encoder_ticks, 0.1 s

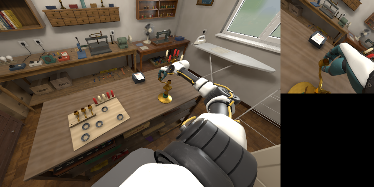R joints 5 70 82 77 -45 -3, 480 -610 197, 19 8 -98, 98 -11 18, 17, tips 14 32 126, 22 68 128, 3 61 128, -10 40 66, -21 39 60. Torso joints 442. Base. Head -37 46. Camera 55 -56 696, 55 -42 -72, -61 -79 0
2107,2849,2979,2925,1536,2016,17,14,32,126,22,68,128,3,61,128,-10,40,66,-21,39,60,442,0,0,2048,1622,2570

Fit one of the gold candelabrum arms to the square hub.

2107,2840,2975,2920,1538,2012,3,16,55,119,21,52,125,4,50,123,-10,40,66,-21,39,59,442,0,0,2048,1623,2570
